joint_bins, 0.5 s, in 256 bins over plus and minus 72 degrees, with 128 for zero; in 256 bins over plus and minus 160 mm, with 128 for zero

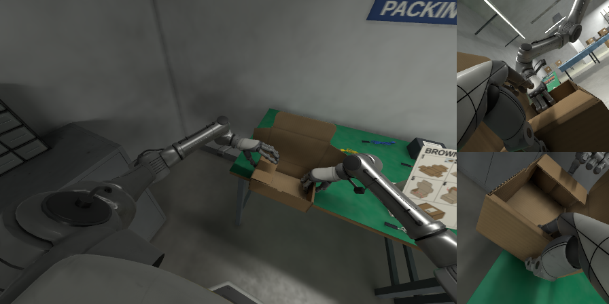R joints 47 33 -46 82 81 -71 -51, 656 -119 826, 0 -5 -100, -3 100 -5, 4, tips 19 54 131, 31 74 134, 6 73 131, -12 79 134. L joints 37 38 -28 77 127 -67 -79, 636 115 912, 1 -69 -72, -1 72 -69, 104, tips 9 8 133, 25 -111 135, 7 -112 135, -11 -113 132. Torso joints 770. Base. Head 27 45. Camera 128 37 1471, 63 32 -71, 45 -89 0

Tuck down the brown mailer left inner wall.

128 128 128 128 128 128 128 0 128 128 128 128 128 128 128 128 128 128 128 128 128 128 129 125 128 126 126 213 127 130 127 128 143 129 128 142 128 128 142 128 128 128 128 128 128 128
